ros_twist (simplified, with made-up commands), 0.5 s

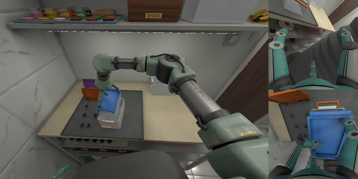R 563 96 213, 18 16 -97, -72 -65 -24, 114, tips 0 21 120, 76 44 143, -73 44 144. L 182 219 112, 52 -79 -32, -9 -43 90, 142, tips 0 82 147, 71 -41 147, -71 -41 147. Base. Camera 107 -12 640, 73 -12 -67, -17 -99 0

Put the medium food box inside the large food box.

right_twist: {linear: {x: -0.009, y: -0.009, z: -0.055}, angular: {x: 0.00, y: 0.00, z: 0.00}}
right_gripper: {position: 0.142}
right_thumb: {thumb_x: 0.000, thumb_y: 0.000, thumb_z: 0.000}
right_index: {index_x: 0.000, index_y: 0.000, index_z: 0.000}
right_middle: {middle_x: 0.000, middle_y: 0.000, middle_z: 0.000}
left_twist: {linear: {x: 0.000, y: 0.000, z: 0.000}, angular: {x: 0.00, y: 0.00, z: 0.00}}
left_gripper: {position: 0.142}
left_thumb: {thumb_x: 0.000, thumb_y: 0.000, thumb_z: 0.000}
left_index: {index_x: 0.000, index_y: 0.000, index_z: 0.000}
left_middle: {middle_x: 0.000, middle_y: 0.000, middle_z: 0.000}
cmd_vel: {linear: {x: 0.000, y: 0.000}, angular: {z: 0.000}}
